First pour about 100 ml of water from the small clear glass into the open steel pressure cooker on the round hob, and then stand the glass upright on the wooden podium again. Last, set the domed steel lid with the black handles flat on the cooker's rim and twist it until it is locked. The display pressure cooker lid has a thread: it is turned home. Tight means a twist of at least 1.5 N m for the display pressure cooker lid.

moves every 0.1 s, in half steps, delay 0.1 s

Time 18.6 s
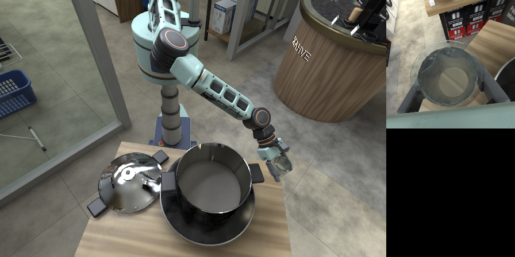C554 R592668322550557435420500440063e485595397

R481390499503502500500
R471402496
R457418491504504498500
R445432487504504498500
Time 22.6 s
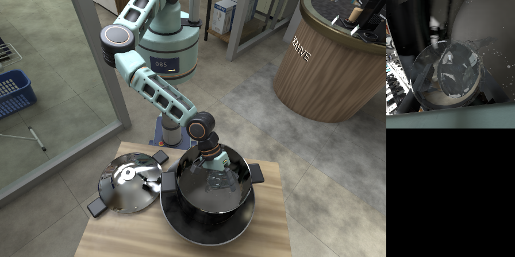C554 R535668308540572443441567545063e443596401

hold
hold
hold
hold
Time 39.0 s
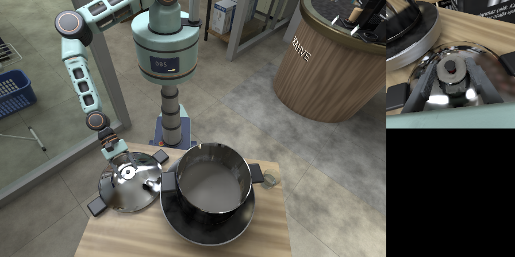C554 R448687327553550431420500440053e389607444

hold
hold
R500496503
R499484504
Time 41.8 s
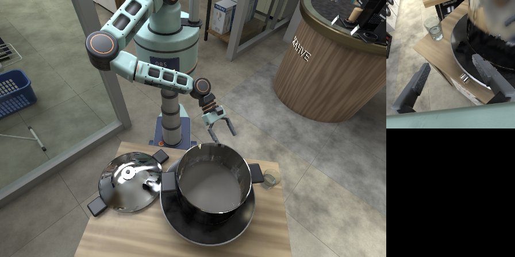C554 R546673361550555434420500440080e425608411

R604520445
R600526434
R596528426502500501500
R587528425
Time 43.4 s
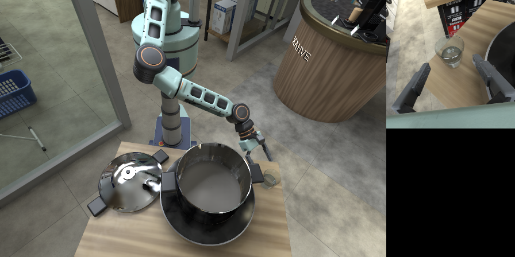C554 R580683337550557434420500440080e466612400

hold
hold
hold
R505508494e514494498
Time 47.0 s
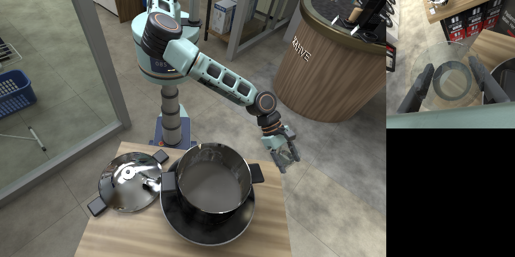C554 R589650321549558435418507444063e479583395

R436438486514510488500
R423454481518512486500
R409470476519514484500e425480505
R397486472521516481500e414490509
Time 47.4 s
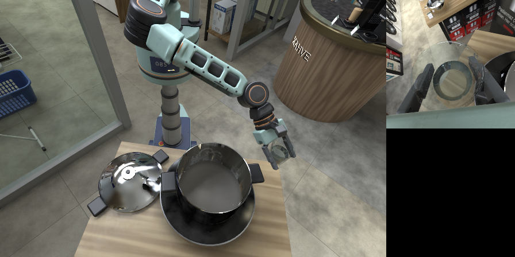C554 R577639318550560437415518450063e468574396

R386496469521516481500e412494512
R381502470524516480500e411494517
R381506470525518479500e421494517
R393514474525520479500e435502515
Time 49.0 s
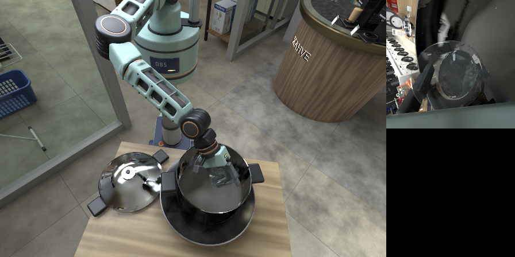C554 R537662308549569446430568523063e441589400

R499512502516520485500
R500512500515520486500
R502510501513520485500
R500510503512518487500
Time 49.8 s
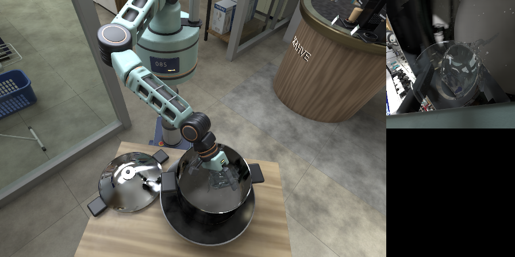C554 R537666308549569447450572548063e441596401

hold
R499498502
hold
hold
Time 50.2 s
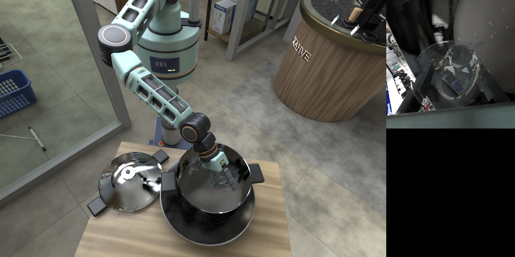C554 R537666308549569447450572548063e441596401

hold
hold
R500494500498498503500
R500490500495494504500
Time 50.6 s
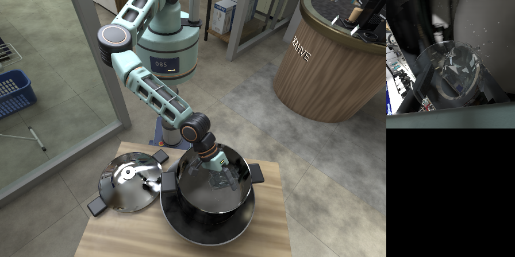C554 R537666308549569447450572548063e440596401

R500482503490488510500
R500478503485482514500
R499470502481476519500
R500468500480472520500
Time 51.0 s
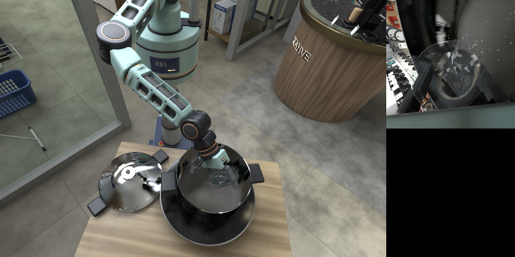C554 R537663308549569446442571539063e440594401

R500464500480470520500
R502462501478470521500
R503456502478472521500
R506450502476472520500
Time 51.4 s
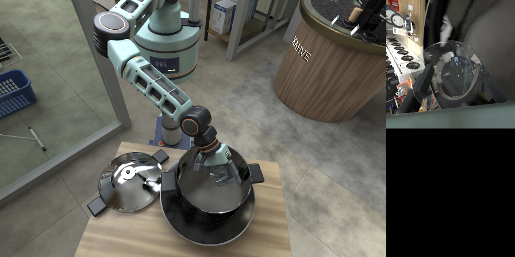C554 R537657308550568446427566517063e440587400

R510440500476472520500e496460502
R514438501474472518500e500462500
R525438503474474518500e508456499
R539446508474474518500e517458497
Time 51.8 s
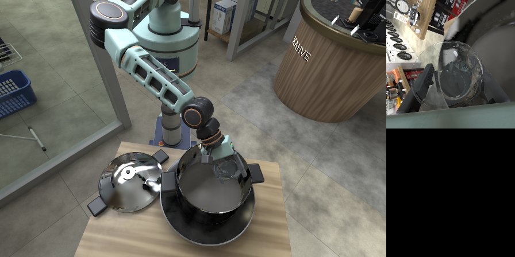C554 R539647308551566444418557493063e440579400

R563458516477478518500
R581472522477480518500
R599480527479482519500
R611486531478484521500
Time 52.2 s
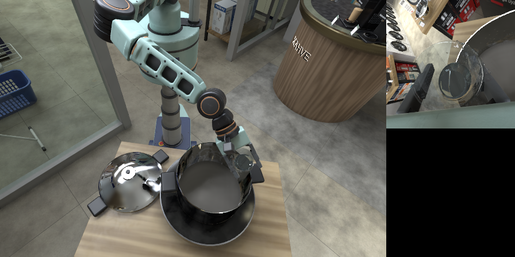C554 R551640311552563442415545473063e446573399

R615488532478484521500e583502484
R615494532477484518500
R605502529478484516500
R596512528481486516500
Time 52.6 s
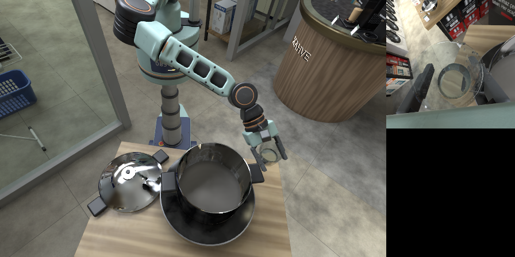C554 R572638317550561439414529459063e460573396

R582528523484488515500
R572544520484488515500
R554562514485488514500
R540576509486488512500
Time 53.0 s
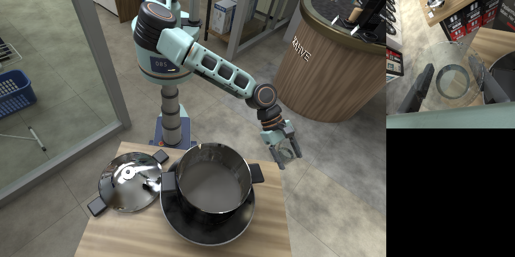C554 R587645321549559436415515449063e475576395

R525592506489490509500
R516604502490492507500
R507616500493492507500
R504618498493492507500
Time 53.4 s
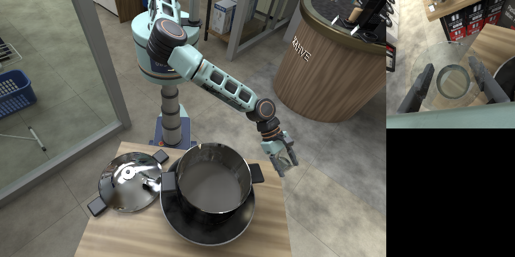C554 R592662321549558435418506443063e483587396

R503618500493494507500
R502614501494496505500
R500608503
R499598502499498502500
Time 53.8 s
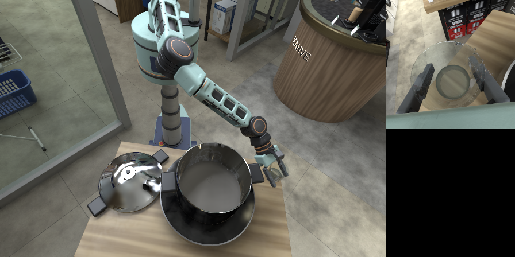C554 R593684321550557434420500440063e488603399

R499578502
R499554502
R499530502
R499516502
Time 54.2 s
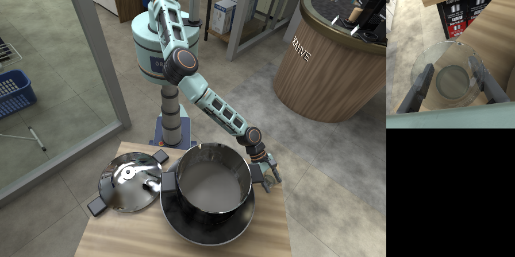C554 R593698321550557435420500439063e493615403

hold
hold
hold
R500500500500500500517
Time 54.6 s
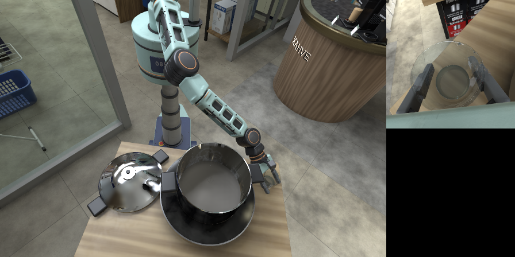C554 R593700321550557435420500439063e494617404

hold
hold
hold
hold
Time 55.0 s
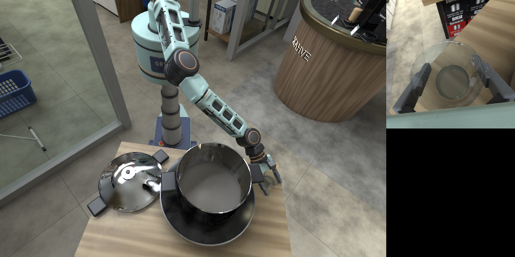C554 R593700321550557435420500439080e494617404

hold
R498498503
R494492508
R485482517
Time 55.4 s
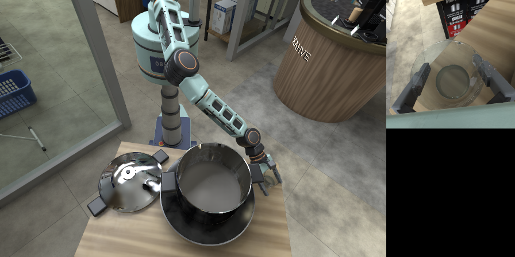C554 R593700321550557435420500439080e494617404

R475466531
R464454546
R456444557e409470479
R451438564
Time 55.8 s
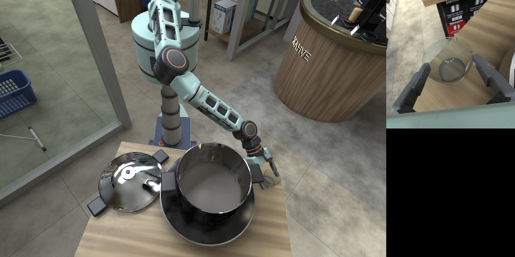C554 R588694327550557435420500440080e485614401

R445440569
R438444571
R426452575498500499500
R418458576
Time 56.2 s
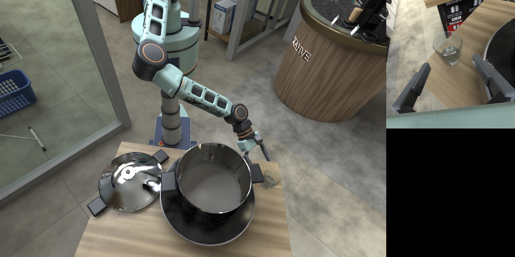C554 R577683340550557434420500440080e467608399

R411464579498500499500
R408468576498500499500
R405472569497500498500
R400474559497500498489
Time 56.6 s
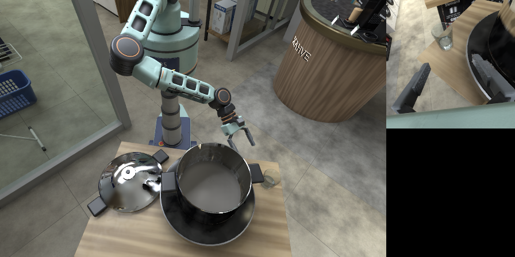C554 R561676354550555433420500440080e447604401

R394478547
R391480534497500498500
R386484521
R381486510497500498500
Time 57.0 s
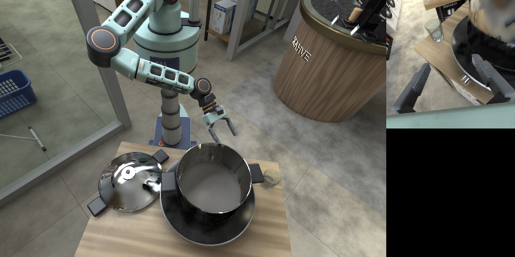C554 R542672362551553432420500440072e427602408

R377488499497500498500
R376492494497500498500
R375492488495500496500
R377492489
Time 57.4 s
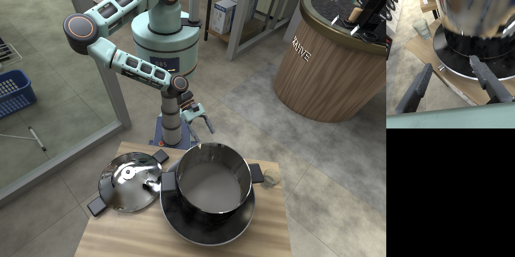C554 R519670362552551431420500440069e407598420

R377492485495500496500
R381494480
R382498471495500496500
R387500465
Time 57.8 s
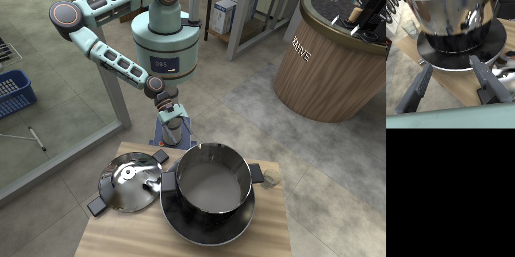C554 R496669359553548430420499440069e391596436

R389504456496500495500
R393506447495500496500
R396512439495500496500
R401514433497500498500
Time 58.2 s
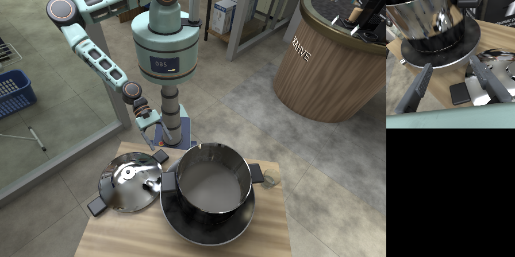C554 R476670350554545429420500439069e383597449

R403516427497500498500
R404516425495500496500
R410516427
R421514435495502496500
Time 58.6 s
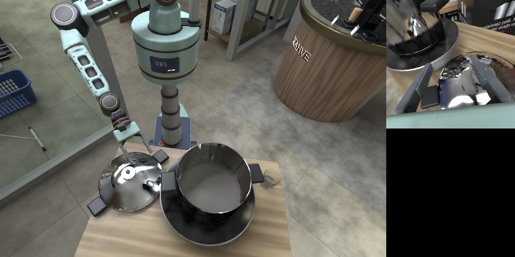C554 R458673337555542428421500439069e383604453

R442510450
R464508469
R481502486
hold
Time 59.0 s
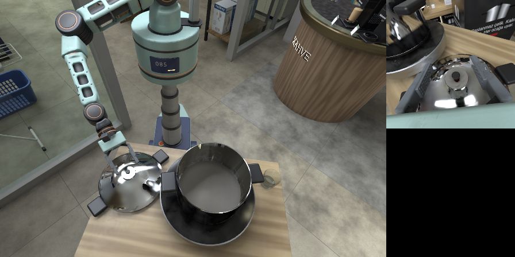C554 R448675328555540427420500439069e385610452

hold
hold
R503508500
R505518496
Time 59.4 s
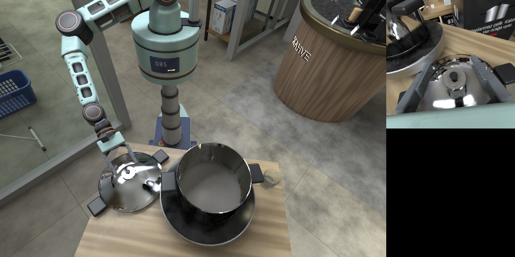C554 R447675328555540427420500440069e385610452

R509536491
R509550487
R508554489
R505546494
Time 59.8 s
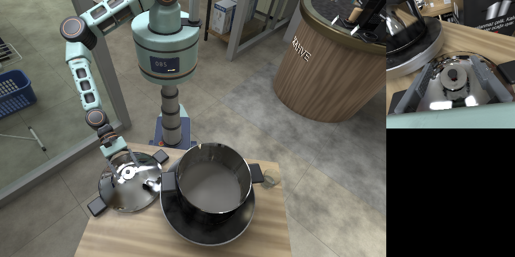C554 R449682326555540427420500440069e388615451

R501530498
R499518502e508524506
R499508502e504514505
hold
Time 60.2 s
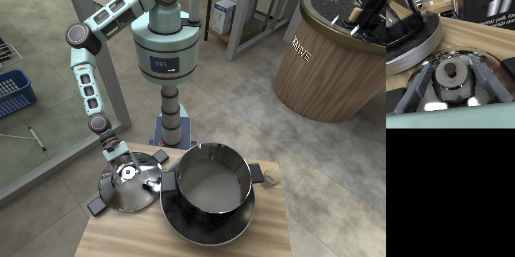C554 R449687326555540427420500440069e391621451

hold
hold
R500504500500500503460
R500504500500500503460
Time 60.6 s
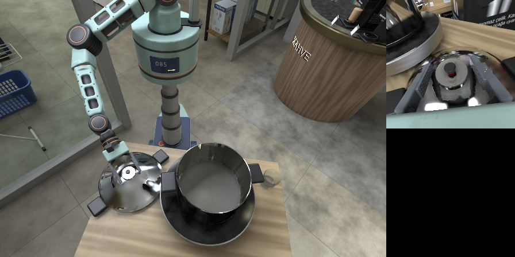C554 R449687326555540427420500440069e391622451

R500504500500500503460
R499504502500500503460
R499504504502498501460
R500504503502498501490
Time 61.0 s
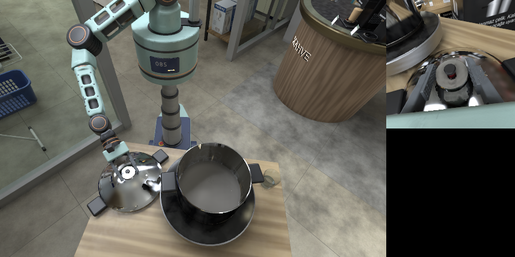C554 R449688325555540427420500440053e391622451

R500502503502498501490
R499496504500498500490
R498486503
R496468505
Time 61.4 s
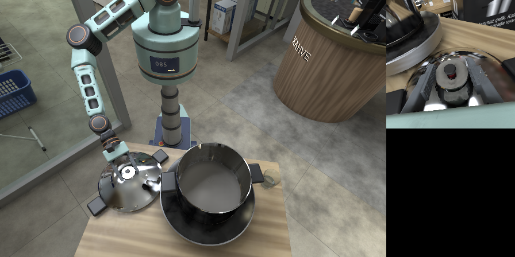C554 R449688325555540427420500440053e391622451

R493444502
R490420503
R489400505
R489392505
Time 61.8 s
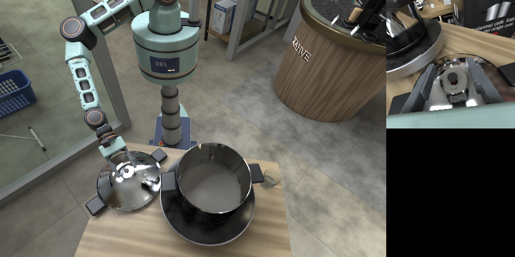C554 R448677326555540427420500440054e388615451

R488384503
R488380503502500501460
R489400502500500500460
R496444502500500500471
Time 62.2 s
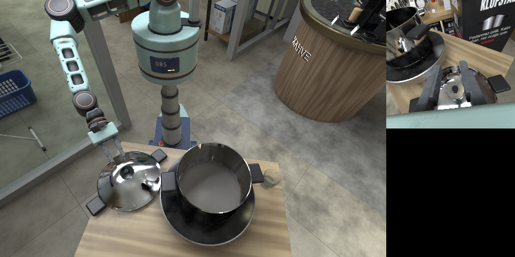C554 R445656326555540427420500440017e382596451

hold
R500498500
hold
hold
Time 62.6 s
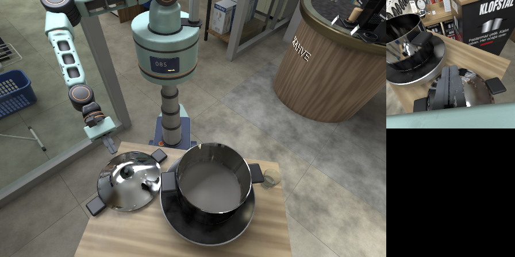C554 R445652326555540427420500440000e381590452

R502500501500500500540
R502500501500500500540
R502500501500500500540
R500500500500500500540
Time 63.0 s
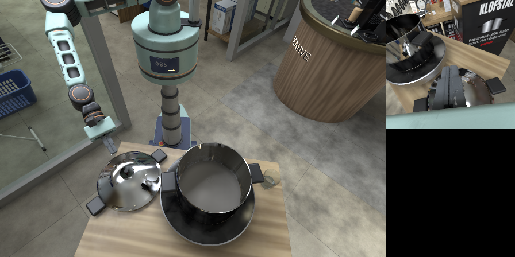C554 R445652326555540427420500440000e381590452

R500500500500500500540
R500500500500500500540
R502498501500500500535
hold
